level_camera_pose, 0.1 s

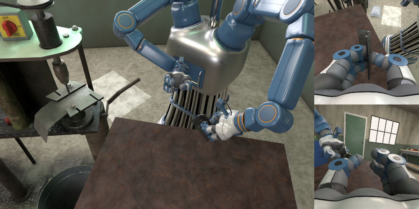R 73 573 666, -10 -36 -93, -99 -6 13, 14, tips 0 -19 115, 15 18 117, -15 18 117. L 169 604 499, -61 67 42, 53 -5 84, 0, tips 0 15 106, 15 -4 110, -15 -3 110. Camera 771, 0 71 71, 100 0 0
R518643417490464407401494513014t500500500i500500500m500500500 L542651375439567542553495584000t500500500i500500500m500500500

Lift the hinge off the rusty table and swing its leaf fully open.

R519644416t500499500 L540648377428556540530474592000t500493495i500509493m500508493
